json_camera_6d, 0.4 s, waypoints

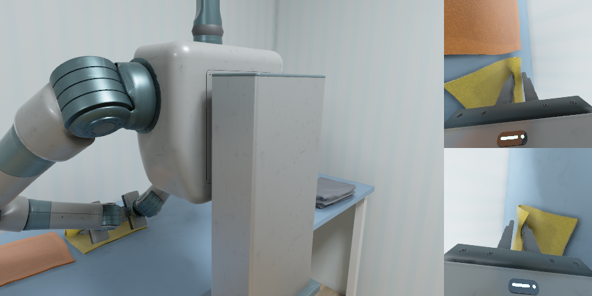R -406 268 1223, -63 31 71, 31 94 -13, 23. L -505 289 1125, -63 31 72, -32 -94 13, 23. Base. Camera 563, 1 -98 -22
{"right": {"position": [-0.406, 0.268, 1.223], "rotation": [0.708, -0.139, 0.692, 0.315, 0.940, -0.132], "gripper": 0.023}, "left": {"position": [-0.505, 0.289, 1.125], "rotation": [-0.713, 0.144, -0.686, -0.317, -0.939, 0.132], "gripper": 0.023}, "base": [0.000, 0.000, 0.000]}

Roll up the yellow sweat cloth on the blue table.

{"right": {"position": [-0.400, 0.269, 1.217], "rotation": [0.708, -0.140, 0.692, 0.315, 0.940, -0.132], "gripper": 0.023}, "left": {"position": [-0.499, 0.290, 1.119], "rotation": [-0.713, 0.143, -0.686, -0.320, -0.938, 0.137], "gripper": 0.020}, "base": [0.000, 0.000, 0.000]}
